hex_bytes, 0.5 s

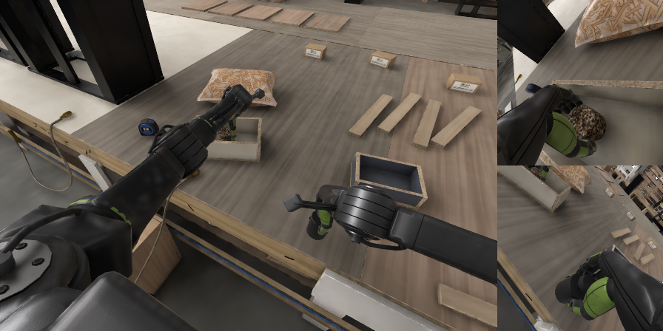R 171 487 293, 0 100 0, 16 0 99, 42, tips 16 19 124, 21 76 126, 4 75 125, -12 69 122, -28 71 109. L -86 549 700, -1 100 0, 65 0 -76, 68, tips 15 -5 125, 21 -88 125, 4 -88 125, -12 -88 122, -28 -90 109. Camera 613, 0 72 70, 100 0 0

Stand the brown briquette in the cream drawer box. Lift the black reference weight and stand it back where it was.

8048038F7800800800B7C8008008008008008008008008008008008008008008007F08006458008008004658008008007FF7F38007FF7F18007FF7EF801800800800
